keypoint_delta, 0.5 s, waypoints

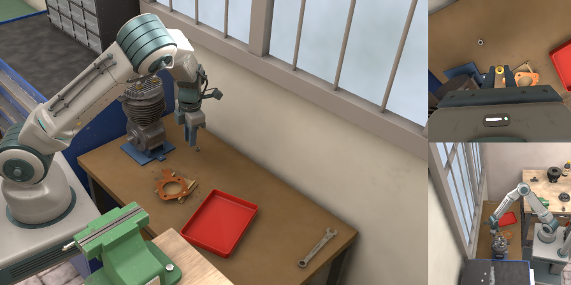R -59 843 1094, -1 100 1, 48 1 -88, 20. Base. Camera 943, 1 61 79, 100 -2 0

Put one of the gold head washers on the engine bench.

R499584500509500499494500502 B500500500
